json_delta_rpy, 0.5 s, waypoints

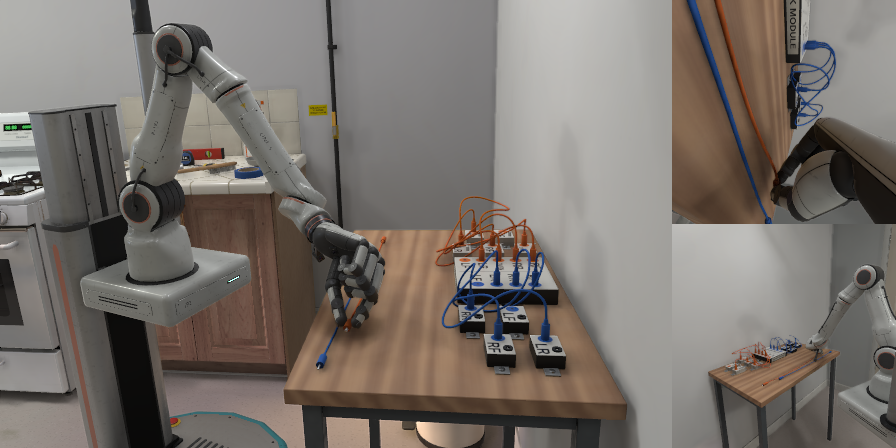R 615 -70 893, 24 -78 -58, 96 26 5, 0, tips 20 53 177, 23 80 179, 9 61 96, -14 58 85, -30 58 77. Base. Camera 1088 -894 1347, -49 83 -28, 87 50 -6

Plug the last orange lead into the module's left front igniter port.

{"arm": {"position": {"x": 8.6, "y": 32.7, "z": 77.1}, "rotation": {"roll": 16.5, "pitch": -5.5, "yaw": -12.2}, "thumb": {"thumb_x": 1.1, "thumb_y": 9.3, "thumb_z": -2.9}, "index": {"index_x": 0.9, "index_y": -9.3, "index_z": -2.3}, "middle": {"middle_x": 0.1, "middle_y": 2.2, "middle_z": -5.8}, "ring": {"ring_x": -0.9, "ring_y": 2.7, "ring_z": -5.7}, "little": {"little_x": -0.2, "little_y": 1.3, "little_z": -4.1}}, "base": {"forward": 0.0, "left": 0.1, "turn_left": 0.0}}
